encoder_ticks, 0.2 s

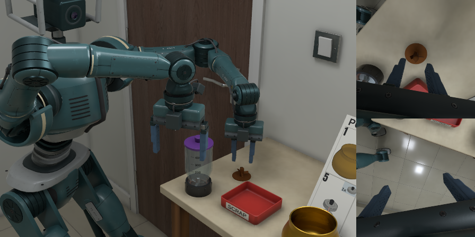R joints 136 23 -127 91 -48 78 132, 468 -126 242, 0 0 -100, 99 12 0, 106. L joints 94 38 -100 86 -86 82 -29, 521 196 68, 0 -1 -100, 97 23 0, 40. Torso joints 384. Base. Camera 903 -986 781, -41 81 -43, 89 45 -1
3592,2314,598,3081,1501,2938,3550,106,3119,2482,906,3030,1070,2980,1718,40,384,0,0,2048

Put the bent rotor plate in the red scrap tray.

3592,2313,598,3081,1501,2938,3550,106,3104,2485,901,3037,1059,2965,1723,32,384,0,0,2048
